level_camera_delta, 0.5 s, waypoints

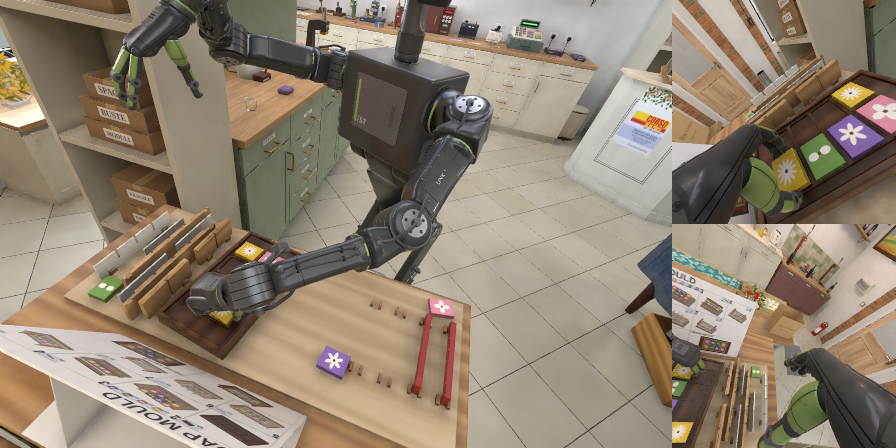R -287 227 594, 0 100 0, -74 0 -67, 96, tips 15 -12 123, 21 106 124, 4 106 125, -13 107 122, -28 104 102. L -179 586 404, -3 99 12, 88 8 -47, 51, tips 15 -11 124, 24 -78 125, 7 -78 125, -10 -43 56, -22 -42 51. Base. Camera 647, 6 64 77, 99 -10 0

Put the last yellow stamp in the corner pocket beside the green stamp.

R500500500 L502503498494500503486t500497500i500502500m500502500r500500500l500500500 B500500500
